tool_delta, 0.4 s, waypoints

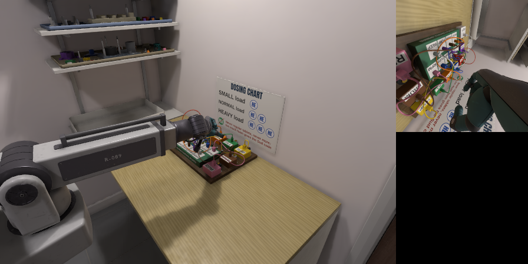R 78 498 865, 77 52 38, -50 10 86, 18, tips 17 22 105, 17 74 106, 6 37 87, -9 31 79, -18 32 71. Base. Camera 693, -1 49 87, 100 3 0

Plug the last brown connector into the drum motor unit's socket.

R465561474505481478505t500497501i500504500m500499500r500500499l500500500 B500500500
